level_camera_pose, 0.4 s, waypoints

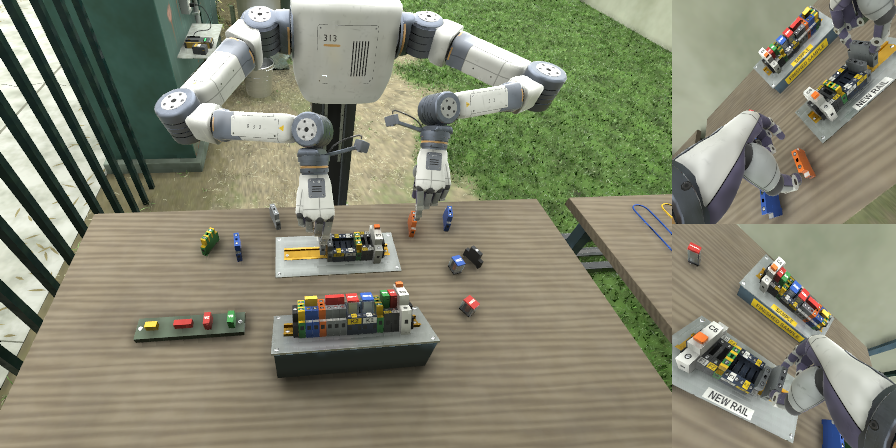R 2 610 551, 0 100 0, 11 0 -99, 22, tips 15 20 124, 15 70 125, 7 45 63, -10 43 56, -22 42 50. L 226 602 646, 0 100 0, 7 0 100, 39, tips 15 -9 124, 15 -84 125, 6 -43 74, -10 -40 66, -21 -39 60. Base. Camera 693, 4 72 69, 100 -5 0
R500653388500600500511500401022t500500500i500500500m500500500r500500500l500500500 L557650411500600500507500600039t500500500i500500500m500500500r500500500l500500500 B500500500

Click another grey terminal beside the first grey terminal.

R502658388501600500510500401007t501515497i502486497r500499500 Ll501500499
